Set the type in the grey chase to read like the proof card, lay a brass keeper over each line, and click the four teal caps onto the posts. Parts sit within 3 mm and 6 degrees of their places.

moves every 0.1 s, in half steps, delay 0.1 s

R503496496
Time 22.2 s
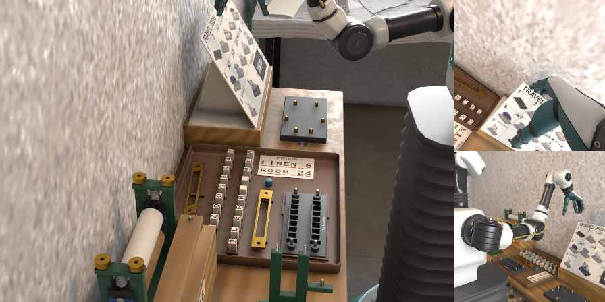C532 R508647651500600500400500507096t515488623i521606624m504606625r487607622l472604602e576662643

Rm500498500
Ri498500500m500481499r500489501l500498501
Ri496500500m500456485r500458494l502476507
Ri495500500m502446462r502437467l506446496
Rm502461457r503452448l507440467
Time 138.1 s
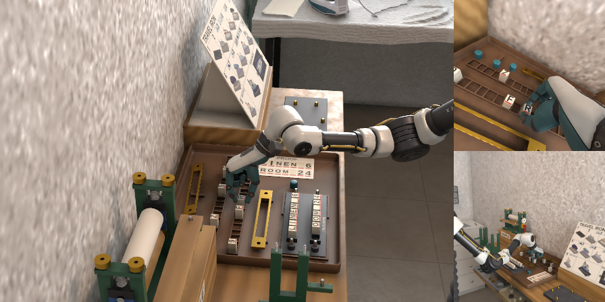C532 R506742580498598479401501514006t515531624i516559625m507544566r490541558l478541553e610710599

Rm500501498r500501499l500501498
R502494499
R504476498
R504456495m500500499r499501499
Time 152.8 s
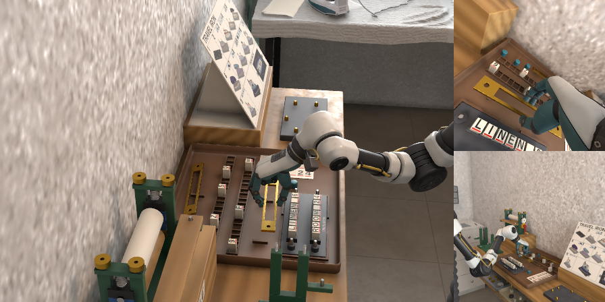C532 R524732565498600500401498514027t515525625i524566626m507567625r490542557l478541551e617721583

R600496484
R600498484
R585500485
R562508488t503522494i498489497
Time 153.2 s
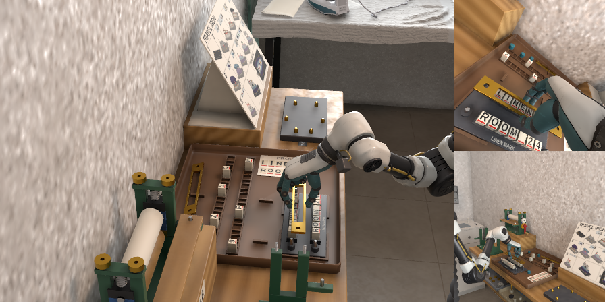C532 R544731562497600500401497514027t515525625i524566626m507567625r489543556l478542551e634727584

R537514492
R517514498
R508508498
hold
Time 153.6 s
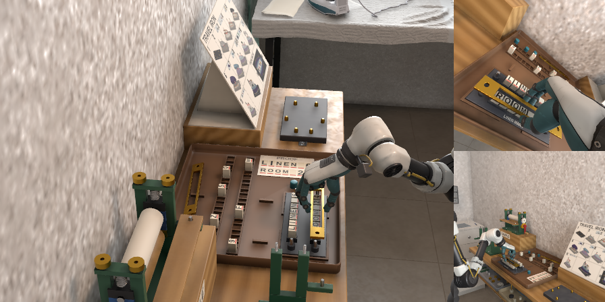C532 R551734561498600500401498514027t515525625i524566626m507567625r489543556l478542551e639729583

hold
hold
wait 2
R498496496
hold
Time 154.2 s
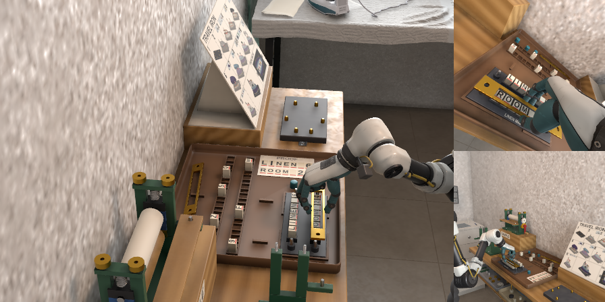C532 R551735561498600500401498514027t515525625i524566626m507567625r489543556l478542551e639729583

hold
R501496497501500502500
hold
hold
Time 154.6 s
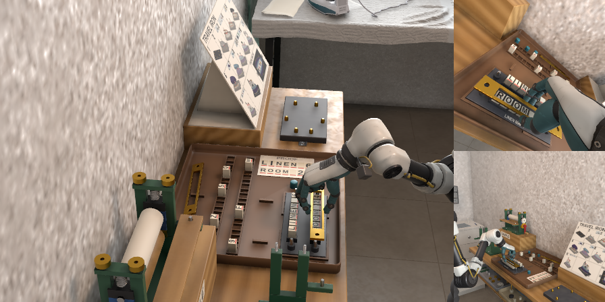C532 R550735561497600500401497514027t515525625i524566626m507567625r489543556l478542551e639729582

R501498497502502499500
R501500497506504499500
R501504497506504499500t504522494
R501506497
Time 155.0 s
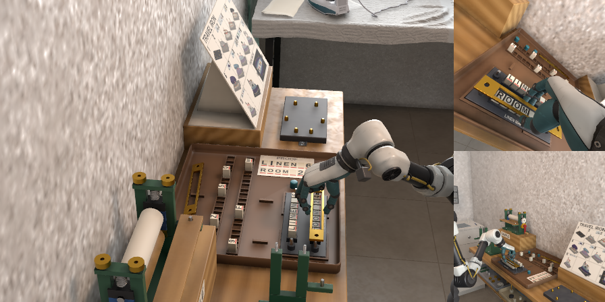C532 R550735561498600502401497515027t515525625i524566626m507567625r489543556l478542551e639729580

R501508497
R502508499
R502510499
R502514499
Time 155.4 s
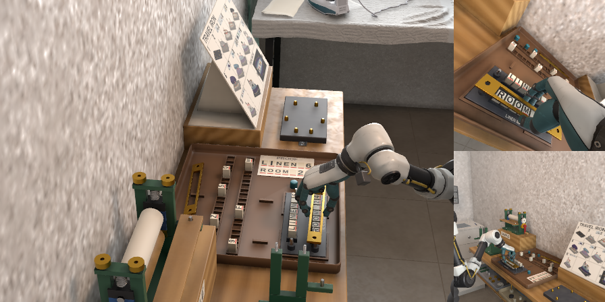C532 R550737561497600503401497516027t517525625i524566626m507566625r489543556l478542551e640730578

R501496497
hold
hold
hold
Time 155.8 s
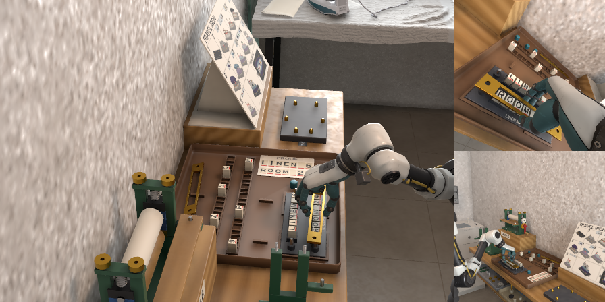C532 R550737561498600503401497516027t517524625i524566626m507566625r489543556l478542551e640730578

Rt501522494
hold
hold
hold
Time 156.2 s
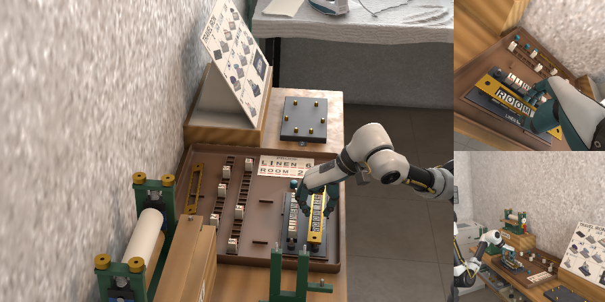C532 R550737561498600503401497516027t516525625i524566626m507566625r489543556l478542551e640730578

R502492499
R502488499
hold
R501492497
hold
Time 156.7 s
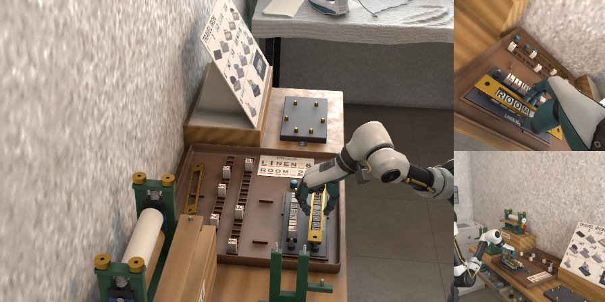C532 R550736561498600503401497516027t516525625i524566626m507566625r489543556l478542551e639730578

hold
R502496499500498500500
R502498499500496500500
R502502499500496500500
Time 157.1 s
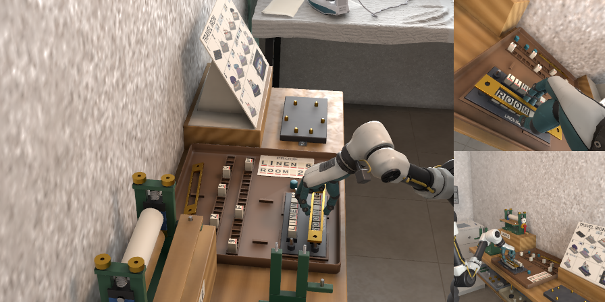C532 R550735561498600503401497515027t516525625i524566626m507566625r489543556l478542551e639730578

R502506499
R501506497
R501506497
R501508497
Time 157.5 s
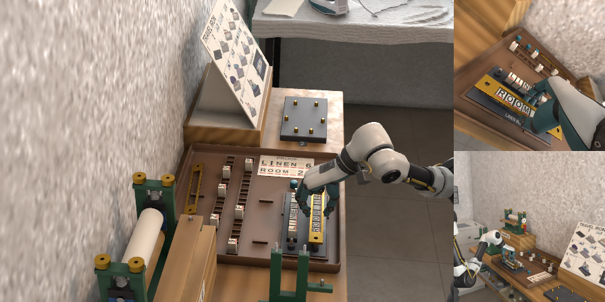C532 R550737561498600503401498513027t516525625i524566626m507566625r489543556l478542551e640730580

R502508499
R502508499
R502508499
R501508497
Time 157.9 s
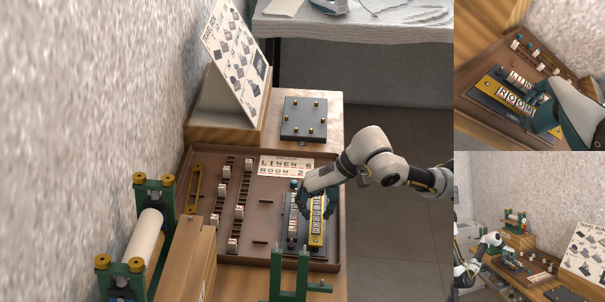C532 R550740561498600503401498513027t516525625i524566626m507566625r489543556l478542551e642730580

R501506497
R501504497
Rt501522493m499491496
hold
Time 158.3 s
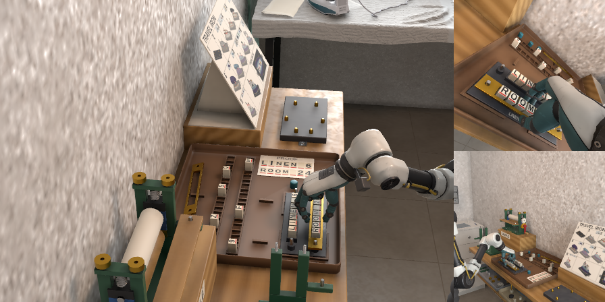C532 R550741561498600503401498513027t516525625i524566626m507566625r489543556l478542551e643730580

hold
hold
Rt501511498i499494499m500495499
Rt501500500i500499500m500499500
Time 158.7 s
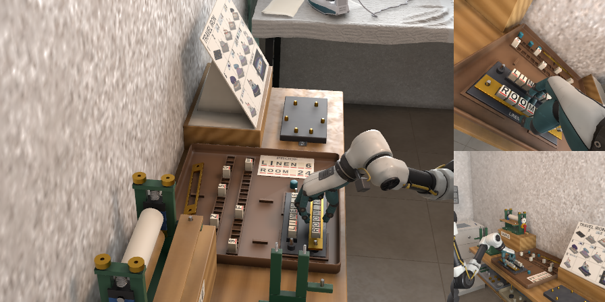C532 R550741561498600503401498514027t515525624i524566626m506566625r489543556l478542551e643730580

R501492497t500498500i500502500m500502500
R501488497t500498500i500503500m500503500
R502472499
R500460500m500501500
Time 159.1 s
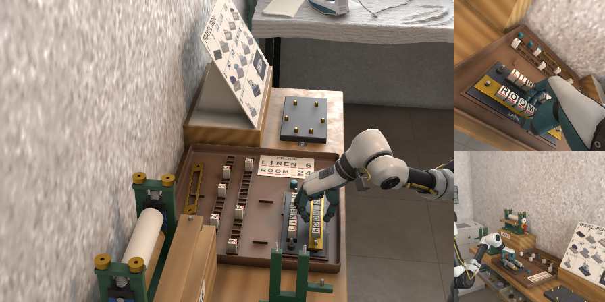C532 R550740561498600503401498514032t516522625i524569626m506569625r489543556l478542551e642730580

R489454506t500501500i500501500r500499504l500499501
R478456509t500502500l501498505
R461462520r501497505l500499504
R445472529499500498500t499501500r500499505l501499506
